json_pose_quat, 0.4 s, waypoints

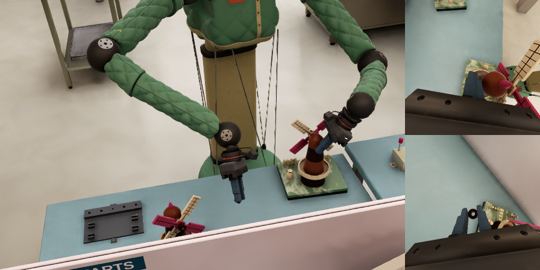R 915 -307 170, 59 -4 -80, 63 -60 49, 21. L 836 13 212, -11 -58 -81, -98 17 0, 0. Base. Camera 1935 -626 1269, -77 16 -61, 27 96 -8
{"right": {"position": [0.915, -0.307, 0.170], "rotation": [0.156, 0.852, 0.420, 0.271], "gripper": 0.021}, "left": {"position": [0.836, 0.013, 0.212], "rotation": [0.237, 0.611, -0.729, 0.197], "gripper": 0.000}, "base": [0.000, 0.000, 0.000]}

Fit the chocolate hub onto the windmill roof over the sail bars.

{"right": {"position": [0.842, -0.246, 0.204], "rotation": [0.245, 0.737, 0.594, 0.210], "gripper": 0.017}, "left": {"position": [0.836, 0.013, 0.213], "rotation": [0.236, 0.611, -0.730, 0.196]}}
